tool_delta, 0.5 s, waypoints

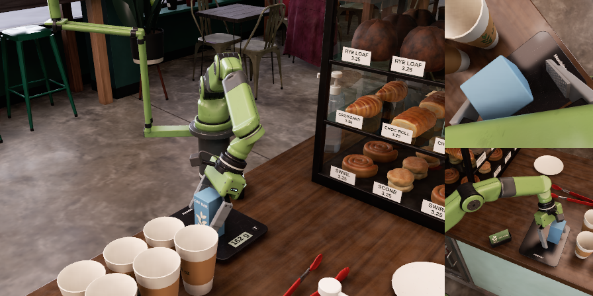R -53 645 935, -45 88 -14, -38 -5 92, 104. Camera 1601, -1 44 90, 100 1 0

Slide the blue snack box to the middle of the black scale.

R487538495500500498499
